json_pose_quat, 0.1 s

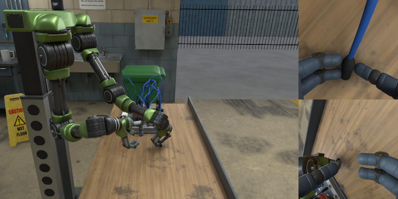R 447 -305 206, 57 33 -75, -53 -54 -65, 26, tips 0 -22 129, 12 21 130, -12 21 130. L 552 -39 20, -21 29 -94, 81 59 0, 16, tips 0 17 129, 12 -16 131, -12 -16 130. Base. Camera 489 -1193 750, 0 93 -36, 100 0 1
{"right": {"position": [0.447, -0.305, 0.206], "rotation": [0.287, -0.853, 0.382, -0.208], "gripper": 0.026, "thumb": [0.000, -0.022, 0.129], "index": [0.012, 0.021, 0.130], "middle": [-0.012, 0.021, 0.130]}, "left": {"position": [0.552, -0.039, 0.020], "rotation": [0.160, -0.447, -0.876, -0.083], "gripper": 0.016, "thumb": [0.000, 0.017, 0.129], "index": [0.012, -0.016, 0.131], "middle": [-0.012, -0.016, 0.130]}, "base": [0.000, 0.000, 0.000]}

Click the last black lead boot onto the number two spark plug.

{"left": {"gripper": 0.000, "thumb": [0.000, 0.012, 0.129], "index": [0.012, -0.011, 0.131], "middle": [-0.012, -0.011, 0.130]}}
